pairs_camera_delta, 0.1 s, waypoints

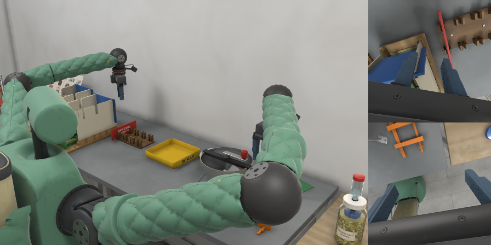R 276 123 1298, 1 92 39, 73 26 -63, 110. L -329 -138 2157, 0 92 39, 32 37 -87, 40. Base. Camera 1736, -1 -92 -39

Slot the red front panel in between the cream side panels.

R: position x=+0 y=+0 z=+0 | L: position x=+11 y=+19 z=+3 rotation rx=-0.2 ry=-8.8 rz=-3.7 | base forward=+0 left=-1 turn_left=+0.0
